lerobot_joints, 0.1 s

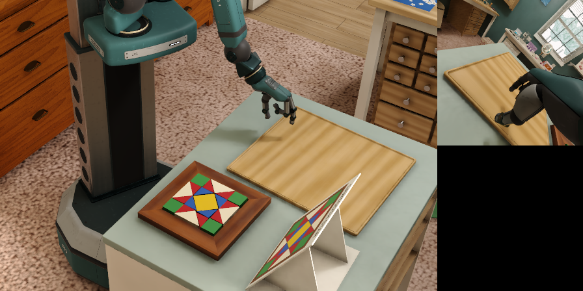R joints -31 35 128 -28 0, 484 273 65, 11 7 -99, 85 51 13, 39, tips 15 11 125, 15 88 126, 6 44 74. Torso joints 644. Base. Camera 1789 -756 1352, -64 41 -65, 51 86 4
{"j1.pos": -31.0, "j2.pos": 34.9, "j3.pos": 128.1, "j4.pos": -27.5, "j5.pos": 0.1, "grip.pos": 41, "thumb_x.pos": 15.1, "thumb_y.pos": 11.5, "thumb_z.pos": 124.7, "index_x.pos": 15.3, "index_y.pos": 87.9, "index_z.pos": 125.6, "middle_x.pos": 6.4, "middle_y.pos": 43.7, "middle_z.pos": 73.8, "t1.pos": 644.4, "forward.pos": 0.0, "left.pos": 0.0, "turn_left.pos": 0.0}

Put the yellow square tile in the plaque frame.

{"j1.pos": -27.9, "j2.pos": 26.9, "j3.pos": 131.5, "j4.pos": -19.2, "j5.pos": 0.2, "grip.pos": 52, "thumb_x.pos": 15.0, "thumb_y.pos": 2.7, "thumb_z.pos": 124.7, "index_x.pos": 15.3, "index_y.pos": 91.4, "index_z.pos": 125.5, "middle_x.pos": 6.4, "middle_y.pos": 43.8, "middle_z.pos": 73.6, "t1.pos": 644.3, "forward.pos": 0.0, "left.pos": 0.0, "turn_left.pos": 0.0}
